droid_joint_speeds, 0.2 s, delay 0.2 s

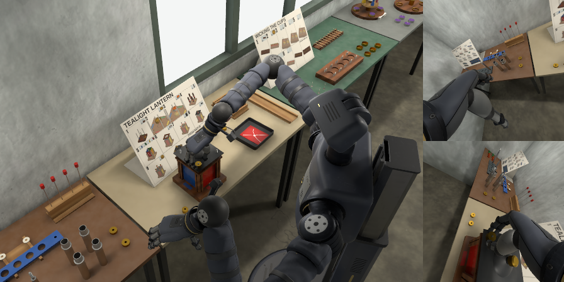R joints 107 45 -104 115 81 -51 33, 508 -83 189, 0 0 -100, 73 68 0, 17, tips 15 32 124, 24 64 125, 6 63 125, -10 41 58, -21 41 53. L joints 67 64 -18 119 76 -113 38, 442 343 348, 0 0 -100, -100 0 0, 96, tips 15 12 123, 21 -106 124, 4 -106 125, -13 -107 122, -28 -104 102. Torso joints 606. Base. Camera 205 870 1287, 18 -69 -70, -97 -26 0

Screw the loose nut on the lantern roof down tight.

[0.02, -0.54, 0.03, 0.01, -0.33, -1.30, 2.19, 0.98, 0.000, 0.004, -0.005, -0.003, -0.007, -0.003, 0.000, 0.000, 0.000, -0.005, 0.004, -0.002, -0.002, 0.005, -0.005, 0.01, -0.01, -0.01, 0.00, -0.01, 0.00, 0.00, 0.00, 0.000, 0.000, 0.000, 0.000, 0.000, 0.000, 0.000, 0.000, 0.000, 0.000, 0.000, 0.000, 0.000, 0.000, 0.000, 0.000, 0.000, 0.000, 0.00]
